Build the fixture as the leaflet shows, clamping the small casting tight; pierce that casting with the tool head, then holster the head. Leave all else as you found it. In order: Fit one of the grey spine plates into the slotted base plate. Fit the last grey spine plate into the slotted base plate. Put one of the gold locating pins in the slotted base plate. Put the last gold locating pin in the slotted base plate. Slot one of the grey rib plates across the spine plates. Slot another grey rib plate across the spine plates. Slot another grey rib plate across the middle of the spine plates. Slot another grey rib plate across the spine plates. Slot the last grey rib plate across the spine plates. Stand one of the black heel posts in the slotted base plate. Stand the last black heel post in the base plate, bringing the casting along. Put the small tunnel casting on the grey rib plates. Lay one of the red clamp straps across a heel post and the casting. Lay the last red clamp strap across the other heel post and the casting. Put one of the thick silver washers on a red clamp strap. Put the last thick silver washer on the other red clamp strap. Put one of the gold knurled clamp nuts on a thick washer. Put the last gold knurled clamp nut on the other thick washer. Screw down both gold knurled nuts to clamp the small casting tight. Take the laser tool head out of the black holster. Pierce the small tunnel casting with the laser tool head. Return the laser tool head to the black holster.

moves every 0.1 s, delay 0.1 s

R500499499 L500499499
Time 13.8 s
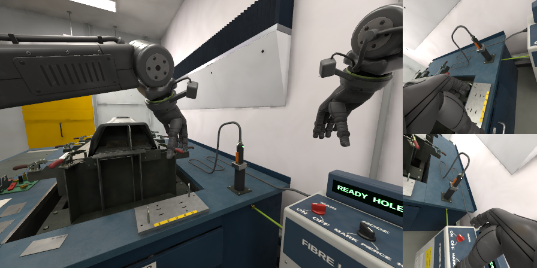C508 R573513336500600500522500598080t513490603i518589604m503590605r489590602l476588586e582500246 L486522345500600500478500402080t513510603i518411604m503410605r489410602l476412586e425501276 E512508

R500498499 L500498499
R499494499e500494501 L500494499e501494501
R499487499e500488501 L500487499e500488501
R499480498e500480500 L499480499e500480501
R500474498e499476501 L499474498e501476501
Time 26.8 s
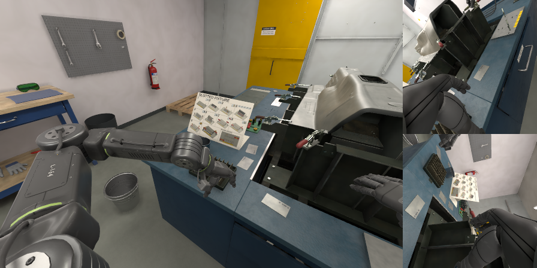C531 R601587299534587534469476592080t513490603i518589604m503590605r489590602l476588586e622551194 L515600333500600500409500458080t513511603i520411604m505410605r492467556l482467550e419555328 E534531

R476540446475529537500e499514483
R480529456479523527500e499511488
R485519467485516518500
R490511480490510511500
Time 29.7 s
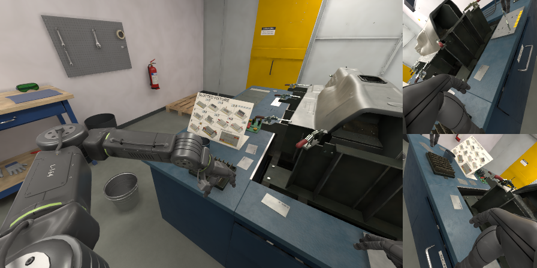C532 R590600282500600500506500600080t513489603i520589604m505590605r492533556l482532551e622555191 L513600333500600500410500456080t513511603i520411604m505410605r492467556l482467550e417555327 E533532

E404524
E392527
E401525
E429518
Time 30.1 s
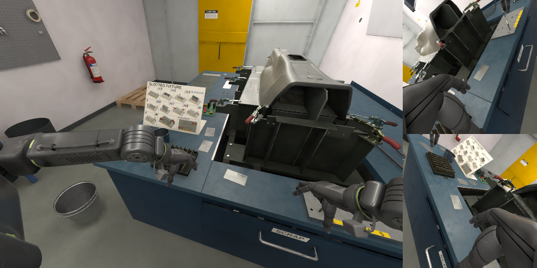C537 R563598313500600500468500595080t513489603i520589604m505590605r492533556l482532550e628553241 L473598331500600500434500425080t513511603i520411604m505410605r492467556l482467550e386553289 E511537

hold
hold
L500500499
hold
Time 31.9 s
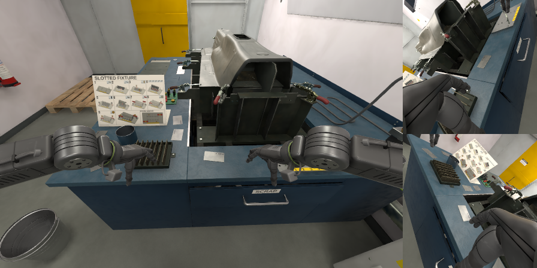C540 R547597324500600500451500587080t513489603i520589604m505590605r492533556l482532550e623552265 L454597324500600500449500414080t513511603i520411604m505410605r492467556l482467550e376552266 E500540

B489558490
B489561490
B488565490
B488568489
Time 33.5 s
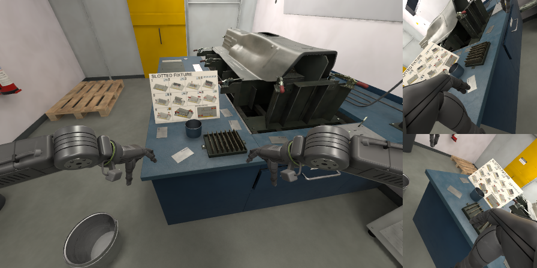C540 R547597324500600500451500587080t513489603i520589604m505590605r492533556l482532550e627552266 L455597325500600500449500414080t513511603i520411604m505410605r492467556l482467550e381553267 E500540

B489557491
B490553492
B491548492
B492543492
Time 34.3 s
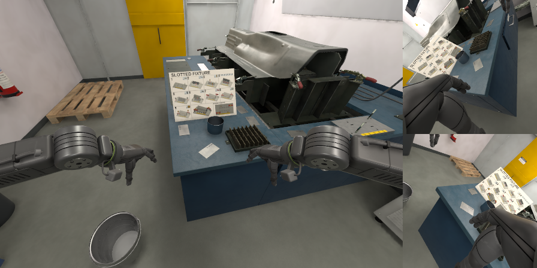C540 R547597324500600500451500587080t513489603i520589604m505590605r492533556l482532550e624552265 L455597325500600500449500414080t513511603i520411604m505410605r492467556l482467550e378552267 E500540

B497516497
B498510498
hold
B499504500
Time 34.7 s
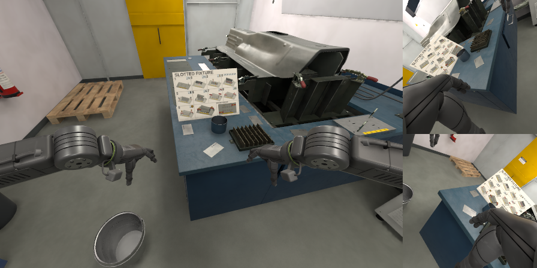C540 R547597324500600500451500587080t513489603i520589604m505590605r492533556l482532550e624552265 L455597325500600500449500414080t513511603i520411604m505410605r492467556l482467550e378553267 E500540

B498508499
B497514497
B497520496
B495526496
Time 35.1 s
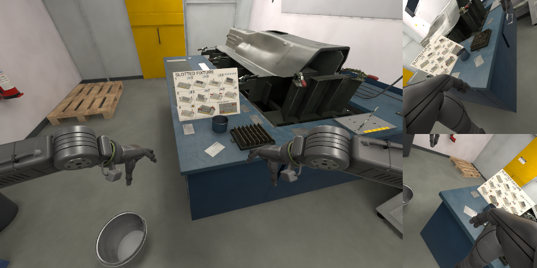C540 R546597324500600500451500587080t513489603i520589604m505590605r492533556l482532550e623552265 L454597324500600500449500414080t513511603i520411604m505410605r492467556l482467550e376552267 E500540

B494532495
B493538494
B492543493
B491547493
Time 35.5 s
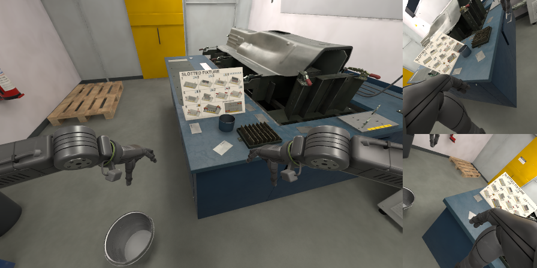C540 R547597324500600500451500587080t513489603i520589604m505590605r492533556l482532550e623552265 L454597324500600500449500414080t513511603i520411604m505410605r492467556l482467550e376552266 E500540

B491552492
B490556491
B489560491
B489563490
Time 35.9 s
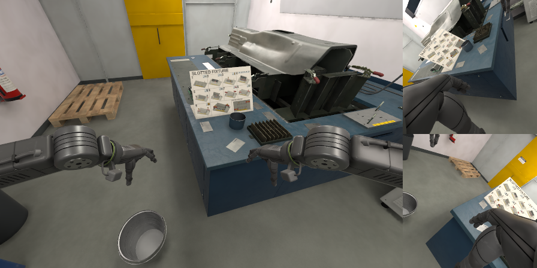C540 R547597324500600500451500587080t513489603i520589604m505590605r492533556l482532550e623552265 L454597324500600500449500414080t513511603i520411604m505410605r492467556l482467550e377552266 E500540

B488566490
B487568489
B487570489
B487572489
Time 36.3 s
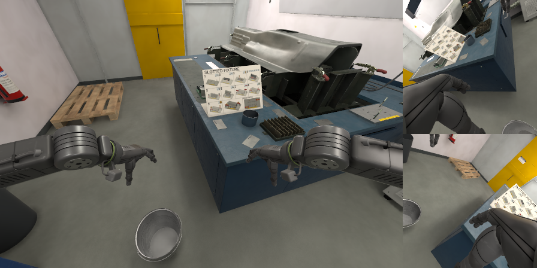C540 R547597324500600500451500587080t513489603i520589604m505590605r492533556l482532550e623552265 L454597324500600500449500414080t513511603i520411604m505410605r492467556l482467550e377553267 E500540

B487573489
B487573488
B487573488
B487573489
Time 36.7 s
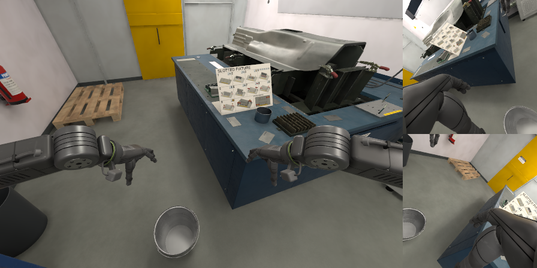C540 R547597324500600500451500587080t513489603i520589604m505590605r492533556l482532550e624552265 L454597325500600500449500414080t513511603i520411604m505410605r492467556l482467550e377552267 E500540

B487572489
B488570489
B488568489
B488565490
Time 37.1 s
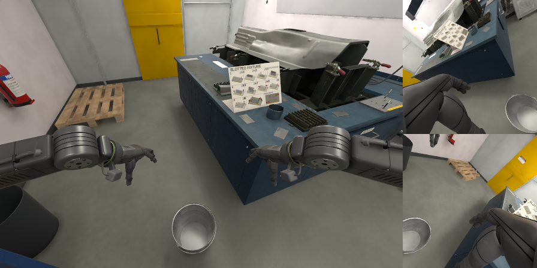C540 R547597324500600500451500587080t513489603i520589604m505590605r492533556l482532550e624552265 L455597325500600500449500414080t513511603i520411604m505410605r492467556l482467550e377553267 E500540

B489562490
B490559491
B490555491
B490550492
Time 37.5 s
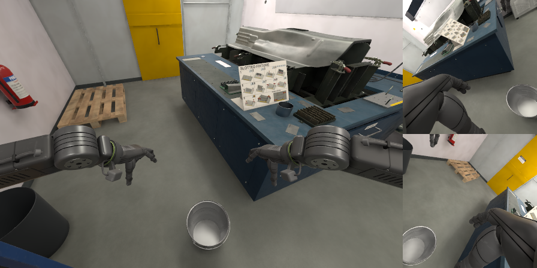C540 R547597324500600500451500587080t513489603i520589604m505590605r492533556l482532550e624552265 L455597325500600500449500414080t513511603i520411604m505410605r492467556l482467550e378552267 E500540

B491546493
B492541494
B494536494
B495530495
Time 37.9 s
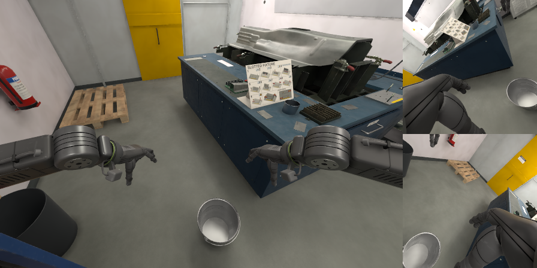C540 R547597324500600500451500587080t513489603i520589604m505590605r492533556l482532550e624552265 L455597325500600500449500414080t513511603i520411604m505410605r492467556l482467550e378553267 E500540

B495525496
B496519497
B498513498
B499507499
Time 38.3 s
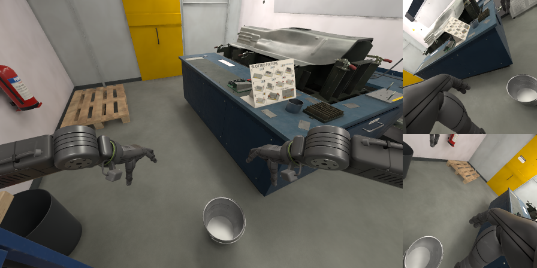C540 R547597324500600500451500587080t513489603i520589604m505590605r492533556l482532550e625552265 L455597325500600500449500414080t513511603i520411604m505410605r492467556l482467550e378553267 E500540

hold
hold
hold
hold
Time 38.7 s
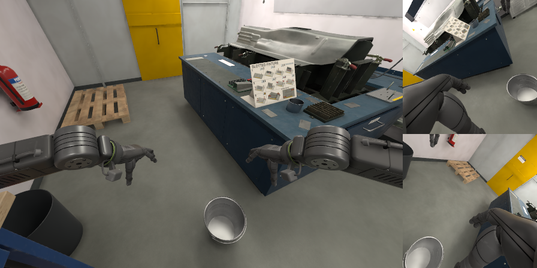C540 R547597324500600500451500587080t513489603i520589604m505590605r492533556l482532550e623552265 L454597324500600500449500414080t513511603i520411604m505410605r492467556l482467550e377552266 E500540

hold
hold
B502502499
B505506496
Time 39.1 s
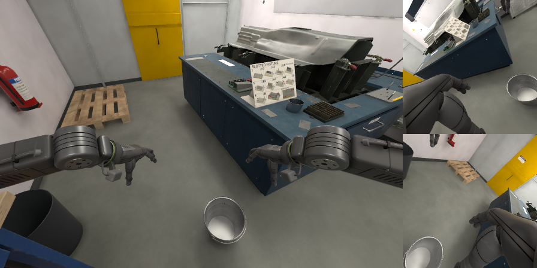C540 R547597324500600500451500587080t513489603i520589604m505590605r492533556l482532550e623552265 L454597325500600500449500414080t513511603i520411604m505410605r492467556l482467550e377553267 E500540

B509510493
B513515490
B517519488
B521523485
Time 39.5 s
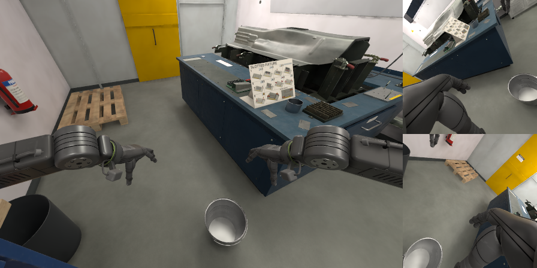C540 R547597324500600500451500587080t513489603i520589604m505590605r492533556l482532550e623552266 L454597325500600500449500414080t513511603i520411604m505410605r492467556l482467550e377553267 E500540

B524526483
B527530480
B531534478
B534537476
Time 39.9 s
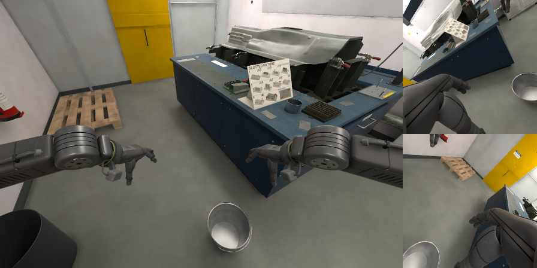C540 R547597324500600500451500587080t513489603i520589604m505590605r492533556l482532550e623552266 L454597325500600500449500414080t513511603i520411604m505410605r492467556l482467550e377553267 E500540

B537540474
B539543471
B542545470
B544547469
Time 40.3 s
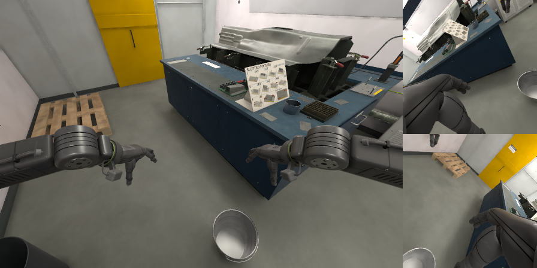C540 R547597324500600500451500587080t513489603i520589604m505590605r492533556l482532550e623552265 L454597325500600500449500414080t513511603i520411604m505410605r492467556l482467550e377553267 E500540

B546549467
B547551466
B549552465
B550553464
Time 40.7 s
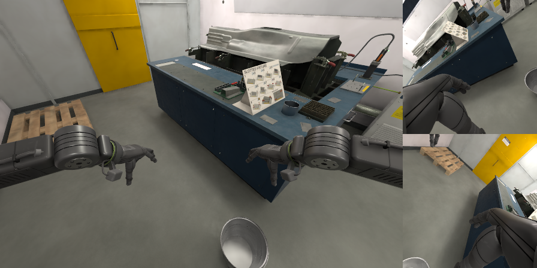C540 R547597324500600500451500587080t513489603i520589604m505590605r492533556l482532550e626552264 L454597325500600500449500414080t513511603i520411604m505410605r492467556l482467550e379553263 E500540

B551554464
B551555464
B551555464
B551554464
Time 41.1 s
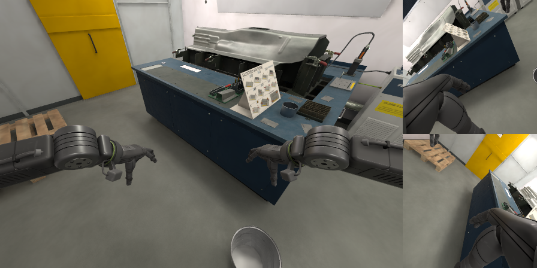C540 R547597324500600500451500587080t513489603i520589604m505590605r492533556l482532550e624552265 L455597325500600500449500414080t513511603i520411604m505410605r492467556l482467550e377552267 E500540

B550553464
B549553464
B548552465
B547550467
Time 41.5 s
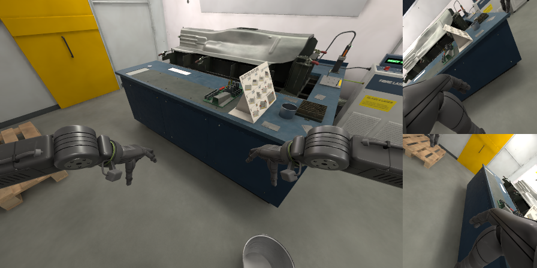C540 R547597324500600500451500587080t513489603i520589604m505590605r492533556l482532550e624552265 L454597324500600500449500414080t513511603i520411604m505410605r492467556l482467550e377552267 E500540

B545548468
B543546470
B541544471
B538541473
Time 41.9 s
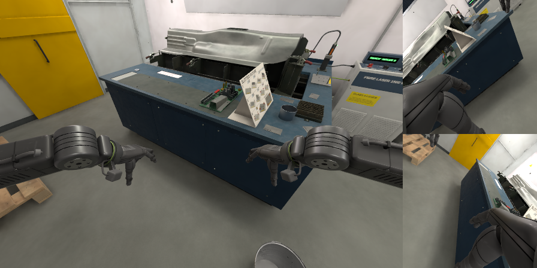C540 R547597324500600500451500587080t513489603i520589604m505590605r492533556l482532550e624552265 L455597324500600500449500414080t513511603i520411604m505410605r492467556l482467550e377552266 E500540

B535538475
B532535477
B529532479
B525528481
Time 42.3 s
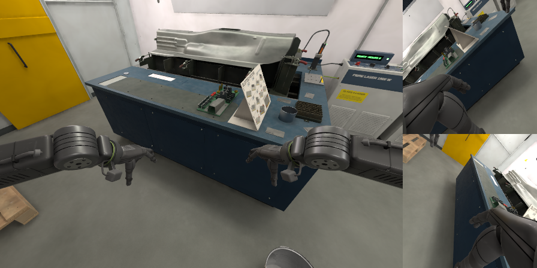C540 R547597323500600500451500587080t513489603i520589604m505590605r492533556l482532550e624552265 L455597324500600500449500414080t513511603i520411604m505410605r492467556l482467550e377552266 E500540

B522524484
B519520487
B515516489
B511512492
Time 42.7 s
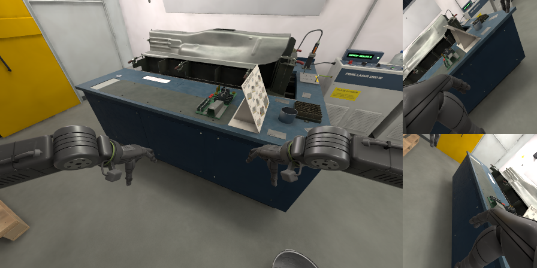C540 R547597323500600500451500587080t513489603i520589604m505590605r492533556l482532550e624552264 L455597324500600500449500414080t513511603i520411604m505410605r492467556l482467550e377552266 E500540

B507508495
hold
B502503498
B504505497
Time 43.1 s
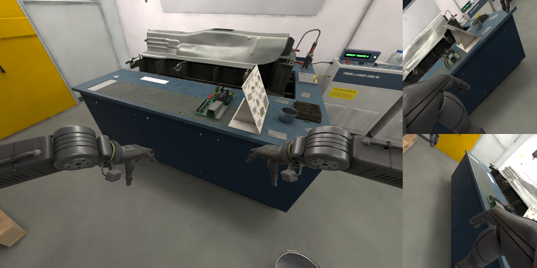C540 R547597323500600500451500587080t513489603i520589604m505590605r492533556l482532550e624552265 L454597324500600500449500414080t513511603i520411604m505410605r492467556l482467550e377552266 E500540

B508509494
B512513492
B516518489
B519521486
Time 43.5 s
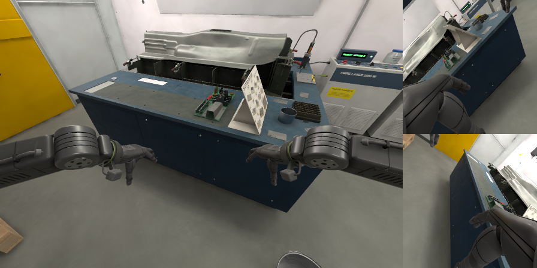C540 R547597324500600500451500587080t513489603i520589604m505590605r492533556l482532550e623552266 L454597325500600500449500414080t513511603i520411604m505410605r492467556l482467550e377553267 E500540

B523525483
B526529481
B529532479
B533535478
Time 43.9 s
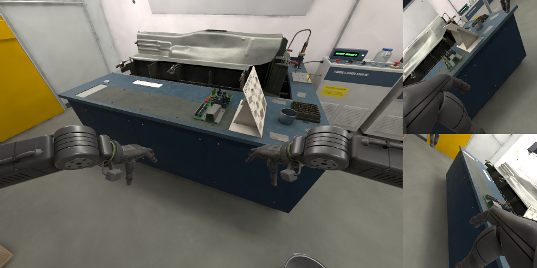C540 R547597324500600500451500587080t513489603i520589604m505590605r492533556l482532550e623552265 L454597325500600500449500414080t513511603i520411604m505410605r492467556l482467550e377553267 E500540

B536539476
B538542473
B541544471
B543546470
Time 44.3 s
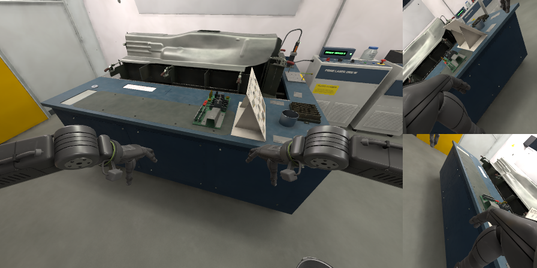C540 R547597324500600500451500587080t513489603i520589604m505590605r492533556l482532550e623552265 L454597325500600500449500414080t513511603i520411604m505410605r492467556l482467550e377553267 E500540

B545548469
B547550467
B549551466
B550552465
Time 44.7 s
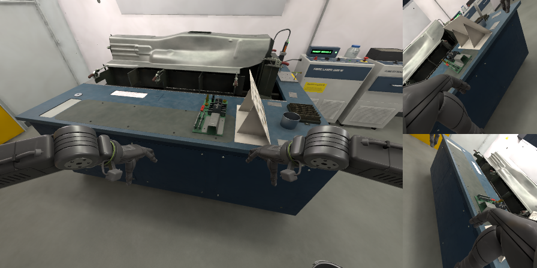C540 R547597324500600500451500587080t513489603i520589604m505590605r492533556l482532550e624552265 L454597325500600500449500414080t513511603i520411604m505410605r492467556l482467550e377553267 E500540

B550554465
B551555465
B551554465
B551554464
